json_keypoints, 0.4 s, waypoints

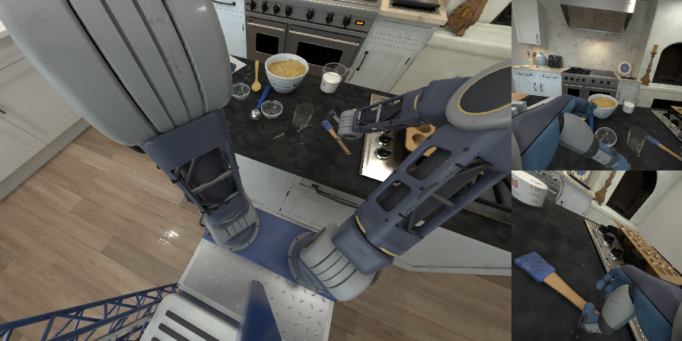R 711 -138 41, 18 16 -97, 70 -71 1, 17, tips 14 19 91, 14 61 92, 5 36 63, -8 34 56. L 535 278 308, 39 -75 -54, -91 -40 -10, 81, tips 13 10 103, 18 -89 104, 3 -89 105, -11 -90 102. Camera 122 26 619, 44 19 -88, 39 -92 0
{"right": {"points": [688.9, -157.6, 157.2, 698.1, -125.3, 40.5, 723.9, -151.6, 41.1], "thumb": [14.0, 19.0, 90.6], "index": [14.1, 60.7, 91.9], "middle": [4.8, 36.3, 62.8], "ring": [-8.5, 33.7, 55.9]}, "left": {"points": [488.6, 368.4, 372.6, 489.0, 258.3, 303.2, 580.7, 298.3, 313.1], "thumb": [12.6, 10.3, 103.3], "index": [17.8, -89.0, 104.3], "middle": [3.3, -89.5, 105.3], "ring": [-10.6, -90.1, 102.1]}}

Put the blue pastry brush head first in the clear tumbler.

{"right": {"points": [689.8, -154.8, 115.6, 698.8, -122.3, -1.1, 724.8, -148.9, -0.5], "thumb": [14.1, 18.9, 90.6], "index": [14.2, 60.6, 91.9], "middle": [4.8, 36.3, 62.9], "ring": [-8.5, 33.1, 55.4]}, "left": {"points": [488.9, 368.3, 372.4, 489.3, 258.3, 303.0, 581.1, 298.3, 313.1]}}
